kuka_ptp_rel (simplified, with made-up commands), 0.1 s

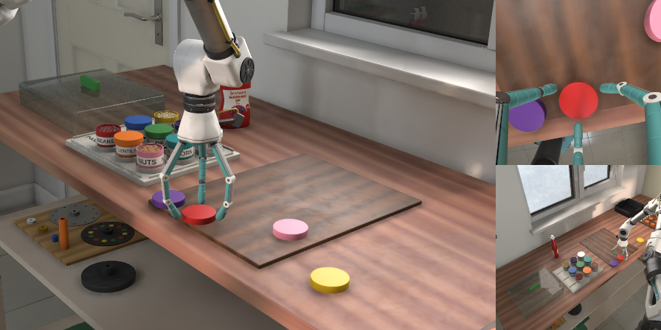R joints 28 127 -84 113 -66 36 -28, 139 -594 959, 0 0 -100, -100 -5 0, 79, tips 0 -46 200, 40 23 200, -40 23 200. Torso joints 459. Base. Camera -1226 -797 1603, 93 7 -37, 9 -100 2

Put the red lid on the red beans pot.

GRIP(69.6)
SET_thumb({thumb_x 0.0, thumb_y 1.5, thumb_z 0.0})
SET_index({index_x -1.2, index_y -1.1, index_z 0.0})
SET_middle({middle_x 1.7, middle_y -0.4, middle_z 0.0})
